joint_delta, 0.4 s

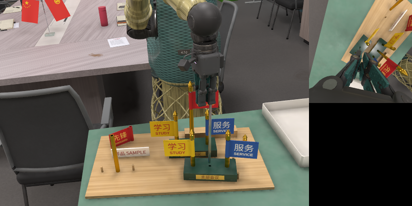R joints 133 -6 27 62 -16 -74 99, 890 54 302, 0 0 -100, -95 -31 0, 6. Torso joints 558. Base. Camera 1744 -5 765, -87 -9 -48, -6 99 -8

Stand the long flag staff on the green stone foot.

R498500498505500507501494 B500500500
